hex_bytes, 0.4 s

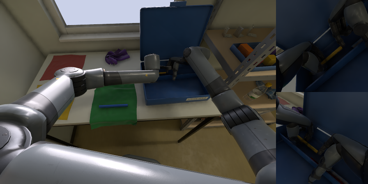R 200 565 541, -31 93 -17, -34 6 94, 52, tips 22 -26 116, 24 49 123, 6 36 73, -12 33 68. L 97 576 539, 5 100 3, -5 3 -100, 18, tips 17 -29 123, 25 -64 124, 6 -64 124, -13 -41 66. Base. Head 10 56. Camera 1399, 0 83 56, 100 0 0

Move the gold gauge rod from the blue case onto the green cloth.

800800800800800800741800800800800800800800800800800800800800800800800800800E657FE7C68008058297FC80082C800800800800800800800800800
